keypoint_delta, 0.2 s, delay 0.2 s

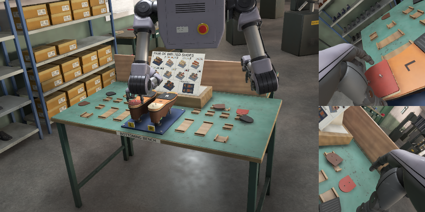R 482 617 1643, 3 99 15, 2 -15 99, 55, tips 15 -2 125, 25 94 126, 5 44 74, -11 40 66, -27 38 59. L -198 690 1677, -1 100 3, 94 2 -34, 57, tips 15 3 124, 25 -96 125, 5 -44 71, -11 -40 63, -27 -38 58. Base. Camera 837, -3 40 92, 100 7 0

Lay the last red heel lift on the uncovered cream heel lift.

R500500500500499504500501496t500499499i500500500m500500499r500500500l500500500 L498477496496501501505501498t500500500i500500500m500500503r500500503l500499502 B500500500
